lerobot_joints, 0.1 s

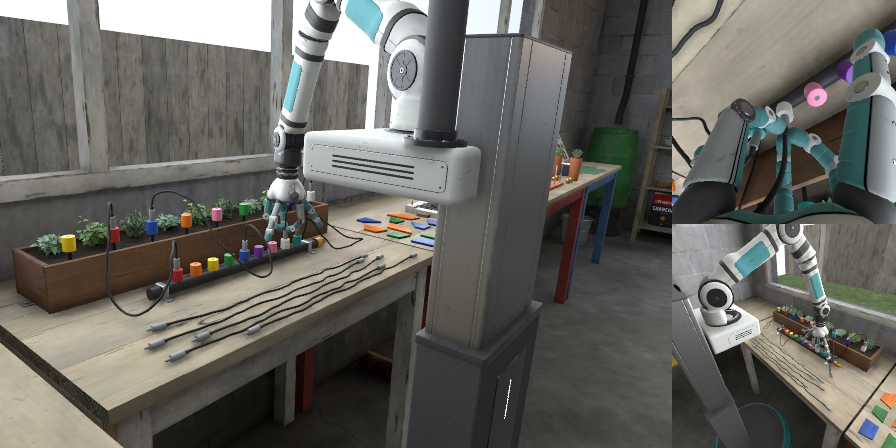R joints 17 51 106 1 22 -18, 532 -142 79, 1 0 -100, 100 1 1, 7, tips 0 -11 133, 103 -33 138, 7 10 133, -7 9 133, -104 -34 136. Torso joints 872. Base. Camera -383 826 455, 59 -77 -25, -78 -62 5
{"j1.pos": 16.9, "j2.pos": 51.4, "j3.pos": 105.9, "j4.pos": 0.7, "j5.pos": 22.4, "j6.pos": -18.0, "grip.pos": 4, "thumb_x.pos": 0.0, "thumb_y.pos": -11.1, "thumb_z.pos": 133.2, "index_x.pos": 102.7, "index_y.pos": -33.1, "index_z.pos": 137.7, "middle_x.pos": 7.2, "middle_y.pos": 9.7, "middle_z.pos": 133.4, "ring_x.pos": -6.6, "ring_y.pos": 8.5, "ring_z.pos": 133.5, "little_x.pos": -104.2, "little_y.pos": -34.2, "little_z.pos": 136.4, "t1.pos": 871.8, "forward.pos": 0.0, "left.pos": 0.0, "turn_left.pos": 0.0}

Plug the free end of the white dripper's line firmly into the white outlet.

{"j1.pos": 16.9, "j2.pos": 52.5, "j3.pos": 105.7, "j4.pos": 0.6, "j5.pos": 21.8, "j6.pos": -17.9, "grip.pos": 0, "thumb_x.pos": 0.0, "thumb_y.pos": 9.5, "thumb_z.pos": 114.5, "index_x.pos": 95.7, "index_y.pos": -31.1, "index_z.pos": 141.7, "middle_x.pos": -4.8, "middle_y.pos": -7.7, "middle_z.pos": 116.5, "ring_x.pos": 5.4, "ring_y.pos": -7.8, "ring_z.pos": 116.6, "little_x.pos": -98.2, "little_y.pos": -32.2, "little_z.pos": 140.4, "t1.pos": 871.0, "forward.pos": 0.0, "left.pos": 0.0, "turn_left.pos": 0.0}
